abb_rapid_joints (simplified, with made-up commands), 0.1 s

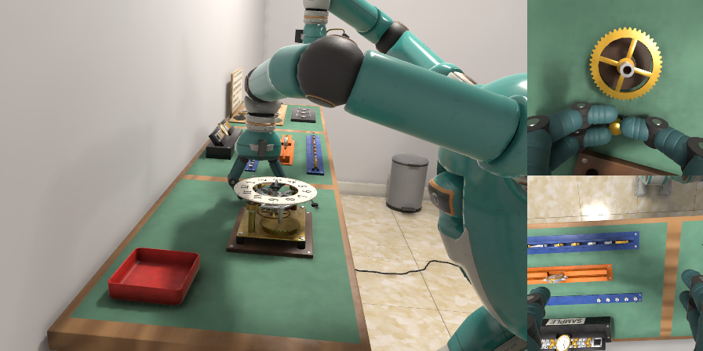R joints 151 98 -89 107 -61 110 134, 416 -338 213, 0 0 -100, 0 100 0, 126, tips 0 -75 146, 12 74 147, -12 74 147. L joints 135 32 -95 81 -71 77 -92, 519 -50 8, 3 1 -100, -97 -25 -3, 4, tips 0 13 130, 12 -6 130, -12 -10 131. Torso joints 359. Base. Camera 446 903 355, 6 -95 -30, -100 -8 5
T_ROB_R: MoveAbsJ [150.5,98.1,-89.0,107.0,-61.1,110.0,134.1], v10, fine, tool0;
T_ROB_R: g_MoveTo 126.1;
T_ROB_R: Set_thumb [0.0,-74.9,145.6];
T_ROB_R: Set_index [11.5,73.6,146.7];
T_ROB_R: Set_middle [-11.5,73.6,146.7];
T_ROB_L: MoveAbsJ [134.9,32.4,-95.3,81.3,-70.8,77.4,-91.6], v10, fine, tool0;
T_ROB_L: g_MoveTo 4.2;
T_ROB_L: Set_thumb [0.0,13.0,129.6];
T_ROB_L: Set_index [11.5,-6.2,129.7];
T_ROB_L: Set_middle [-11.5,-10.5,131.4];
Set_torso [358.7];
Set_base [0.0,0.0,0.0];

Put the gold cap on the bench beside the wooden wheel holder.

T_ROB_R: MoveAbsJ [150.5,98.1,-89.0,107.0,-61.1,109.9,134.1], v10, fine, tool0;
T_ROB_L: MoveAbsJ [134.5,32.3,-95.9,81.9,-71.3,76.3,-91.2], v80, fine, tool0;
T_ROB_L: g_MoveTo 0.0;
T_ROB_L: Set_thumb [0.0,9.9,127.8];
T_ROB_L: Set_index [11.5,-6.6,129.9];
T_ROB_L: Set_middle [-11.5,-6.3,129.0];
Set_base [-0.1,-0.1,0.0];
